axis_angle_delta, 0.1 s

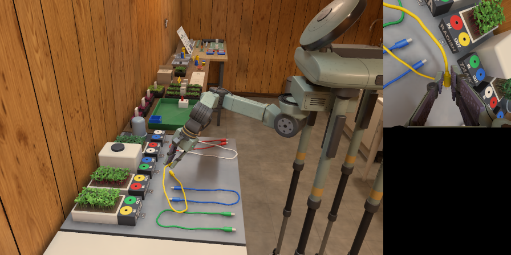R 714 187 96, 46 4 -89, 79 -49 38, 14. Base. Camera 560 1157 751, 7 -89 -45, -100 -9 2

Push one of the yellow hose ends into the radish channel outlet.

position: 0.7 0.9 0.5; rotation: 0.49 -0.17 -0.86 17.5; gripper: 0.0
base: 0.0 0.0 0.0
